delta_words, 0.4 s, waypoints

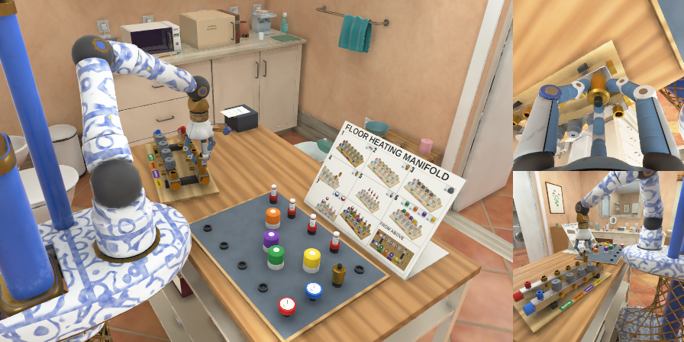R -177 682 1190, -1 100 1, -62 0 -78, 28, tips 0 -22 146, 19 11 146, -19 12 146. Base. Camera 801, 1 52 85, 100 -1 0

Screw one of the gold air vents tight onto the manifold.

R down 3 tipaway 0 open 8t500495500i505503500m496502500 B500500500
